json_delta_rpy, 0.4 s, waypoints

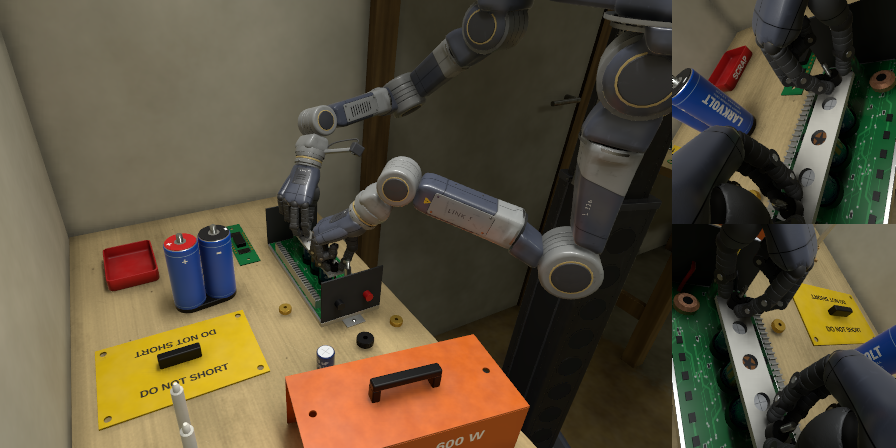R 482 -131 78, 0 -1 -100, 46 89 -1, 10, tips 15 33 124, 23 59 125, 6 59 125, -10 40 63, -21 40 57. L 438 7 78, 0 0 -100, -89 45 0, 10, tips 15 -32 124, 24 -57 125, 6 -58 125, -10 -40 61, -21 -40 55. Base. Camera 563 734 611, -15 -85 -51, -99 16 3

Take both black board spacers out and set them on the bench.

{"right": {"position": {"x": 0.1, "y": 1.1, "z": 29.8}, "rotation": {"roll": 0.0, "pitch": -0.1, "yaw": 0.0}, "grip": 0.00, "thumb": {"thumb_x": 0.8, "thumb_y": 8.3, "thumb_z": -2.2}, "index": {"index_x": -0.7, "index_y": -4.6, "index_z": -1.3}, "middle": {"middle_x": 0.2, "middle_y": -4.5, "middle_z": -1.8}, "ring": {"ring_x": 0.1, "ring_y": 0.4, "ring_z": -4.3}, "little": {"little_x": -0.1, "little_y": 0.5, "little_z": -2.9}}, "left": {"position": {"x": 0.3, "y": 0.6, "z": 29.3}, "grip": 0.00, "thumb": {"thumb_x": 0.6, "thumb_y": -7.5, "thumb_z": -2.5}, "index": {"index_x": -1.5, "index_y": 6.5, "index_z": -2.2}, "middle": {"middle_x": 0.3, "middle_y": 4.9, "middle_z": -2.2}, "ring": {"ring_x": 0.0, "ring_y": -0.5, "ring_z": -3.4}, "little": {"little_x": 0.0, "little_y": -0.6, "little_z": -2.3}}, "base": {"forward": -0.1, "left": -0.1, "turn_left": 0.0}}
